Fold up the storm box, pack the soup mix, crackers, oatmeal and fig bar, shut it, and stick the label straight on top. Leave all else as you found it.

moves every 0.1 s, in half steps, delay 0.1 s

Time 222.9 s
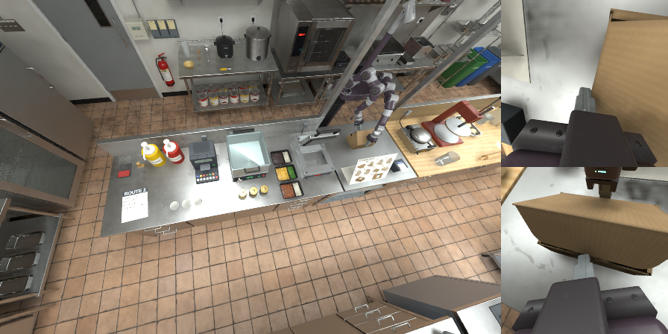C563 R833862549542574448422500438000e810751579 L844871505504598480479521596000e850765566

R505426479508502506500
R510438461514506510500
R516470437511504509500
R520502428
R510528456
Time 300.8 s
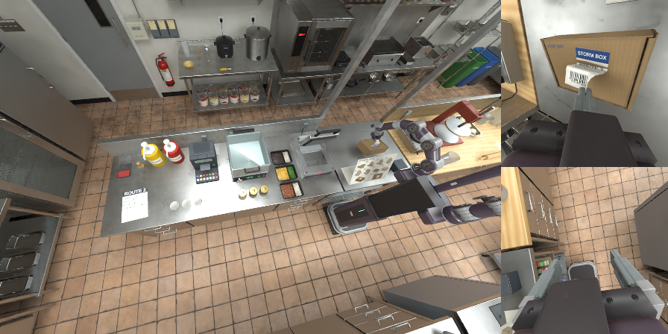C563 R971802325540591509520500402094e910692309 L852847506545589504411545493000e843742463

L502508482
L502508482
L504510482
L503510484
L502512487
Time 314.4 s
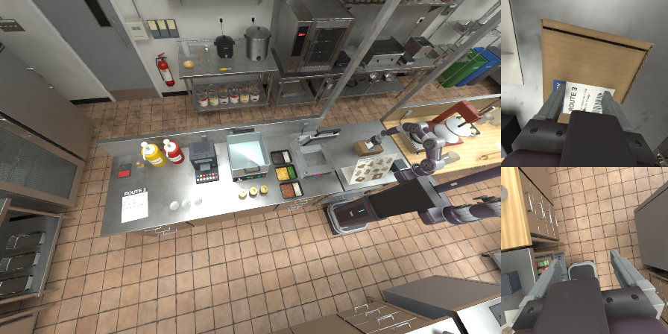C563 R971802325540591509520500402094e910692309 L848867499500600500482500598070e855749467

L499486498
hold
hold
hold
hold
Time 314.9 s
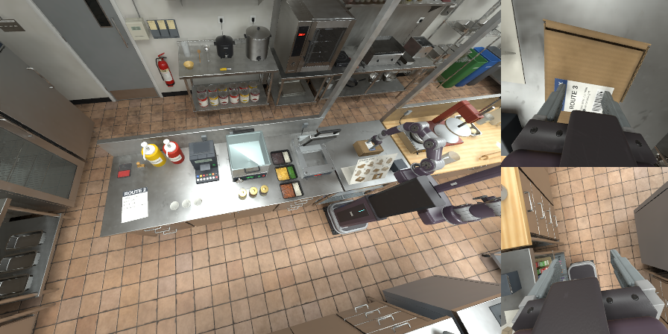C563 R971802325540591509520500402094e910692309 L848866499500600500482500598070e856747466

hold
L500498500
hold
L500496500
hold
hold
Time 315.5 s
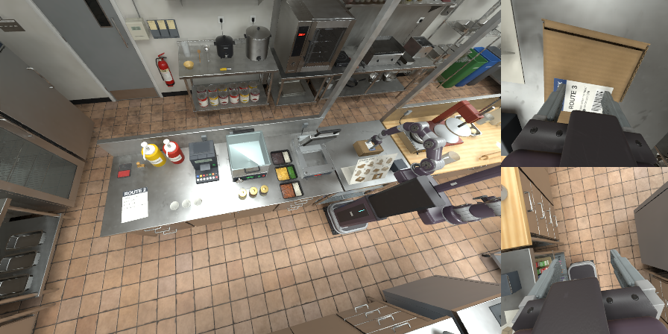C563 R971802325540591509520500402094e910692309 L848866499500600500482500598070e856747467

hold
L510454499
L519410500500500500512
L524386502
L523394500499500498516
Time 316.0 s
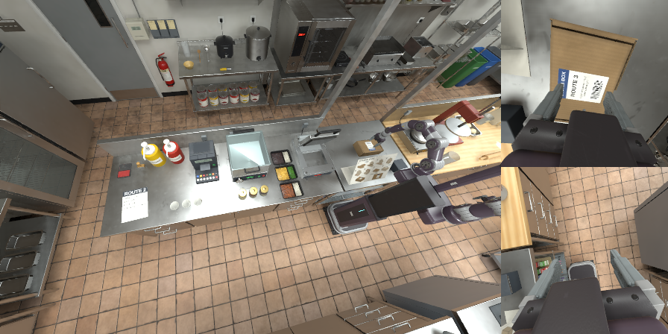C563 R971802325540591509520500402094e910692309 L851854500499600501482499598082e857739464

L516430499
hold
hold
hold
L499498498
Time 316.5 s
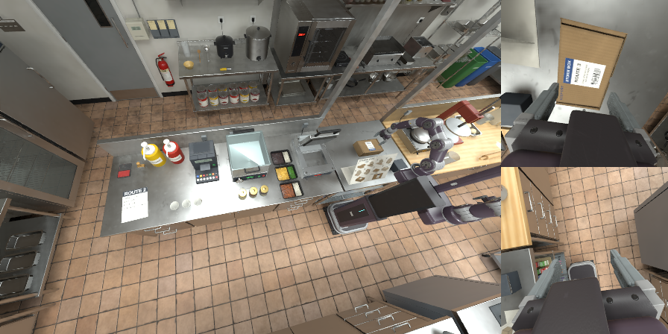C563 R971802325540591509520500402094e910692309 L853843500500600500482500598094e860729460

hold
hold
hold
hold
L499498498
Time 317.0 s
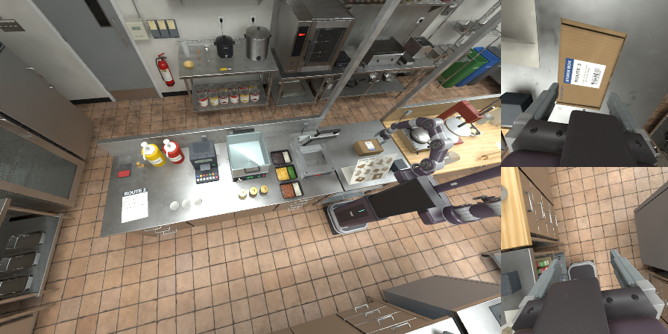C563 R971802325540591509520500402094e910692309 L853843500500600500482500598094e860729460

hold
hold
hold
hold
hold
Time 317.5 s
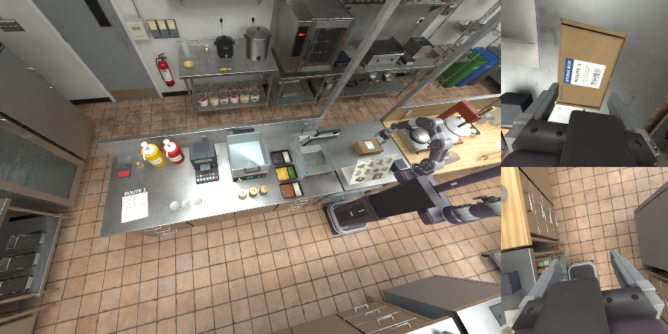C563 R971802325540591509520500402094e910692309 L853843500500600500482500598094e860729460

L501498497
hold
hold
hold
hold
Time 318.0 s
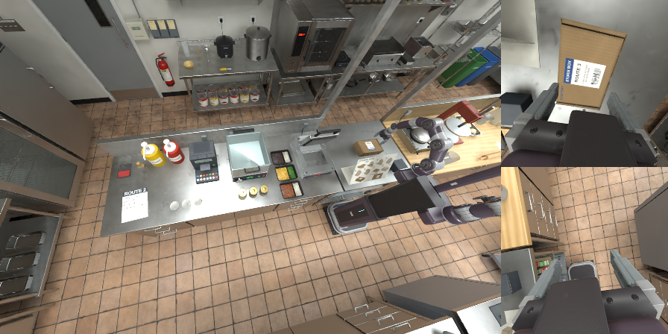C563 R971802325540591509520500402094e910692309 L853843500500600500482500598094e860729460

done
